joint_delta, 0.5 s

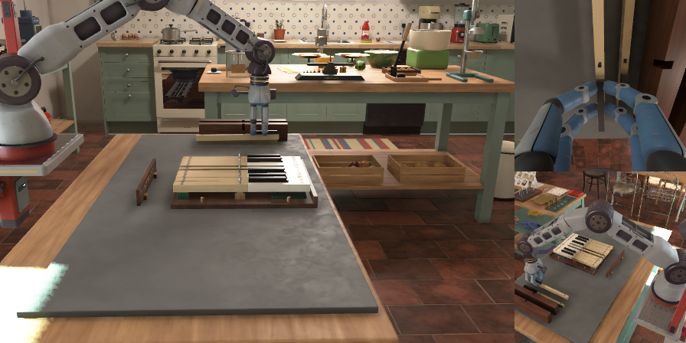R joints -21 53 70 0 57 -69, 933 252 888, 0 0 -100, -1 100 0, 5, tips 18 -10 146, 18 11 146, -18 11 146, -18 -10 146. Torso joints 409. Base. Camera 866 -1403 1286, 4 95 -31, 100 -4 1

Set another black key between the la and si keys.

R513465508500528487495t500515493i500477489m500477489r500523488 B500500500
